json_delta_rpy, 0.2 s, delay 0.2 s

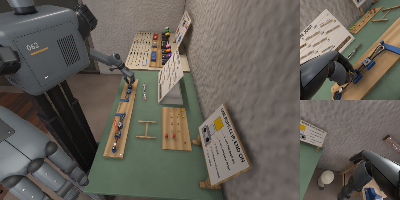R 477 -283 532, 0 0 -100, 100 0 0, 96, tips 17 -13 122, 29 106 123, 6 107 125, -18 107 121. L 69 494 69, 0 1 -100, -97 -24 0, 3, tips 16 -37 124, 24 -56 124, 6 -57 124, -14 -43 56. Base. Camera 671 -299 794, -34 65 -68, 88 47 2

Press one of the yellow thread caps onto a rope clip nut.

{"left": {"position": {"x": 0.1, "y": 0.0, "z": -0.5}, "grip": 0.00}}
